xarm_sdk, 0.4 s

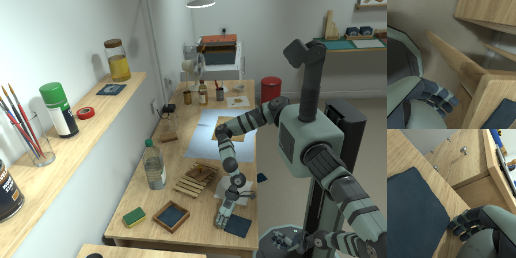R 414 73 793, 14 -11 -98, 63 78 0, 60, tips 13 3 105, 17 75 105, 3 75 105, -10 76 102. L 241 207 807, 74 -68 1, 0 1 100, 37, tips 12 -15 105, 18 -64 105, 3 -64 106, -11 -65 102. Base. Camera 557 914 1858, -5 -84 -54, -99 12 -10
right.set_servo_cartesian([414.1, 72.9, 792.6, 179.9, 10.1, 141.2])
right.set_gripper_position(635)
right.move_thumb(12.8, 2.6, 104.7)
right.move_index(17.4, 75.5, 105.1)
right.move_middle(3.5, 75.3, 105.0)
right.move_ring(-10.5, 75.8, 102.3)
left.set_servo_cartesian([240.9, 206.7, 807.0, 89.7, 0.1, 47.5])
left.set_gripper_position(390)
left.move_thumb(12.4, -14.8, 104.8)
left.move_index(17.7, -64.2, 105.3)
left.move_middle(3.3, -64.5, 105.6)
left.move_ring(-10.6, -64.7, 102.2)
base.move(0.0, 0.0, 0.0)

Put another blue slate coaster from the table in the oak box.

right.set_servo_cartesian([397.2, 85.8, 792.5, 180.0, 10.2, 143.5])
right.set_gripper_position(567)
right.move_thumb(13.2, 10.4, 105.2)
right.move_index(17.6, 70.1, 105.8)
right.move_middle(3.5, 72.8, 105.0)
right.move_ring(-10.4, 76.0, 102.3)
left.set_servo_cartesian([241.0, 206.7, 807.2, 89.7, 0.1, 47.5])
left.set_gripper_position(391)
left.move_thumb(12.3, -14.6, 104.8)
left.move_index(17.7, -64.3, 105.3)
left.move_middle(3.3, -64.5, 105.5)
left.move_ring(-10.5, -64.8, 102.2)
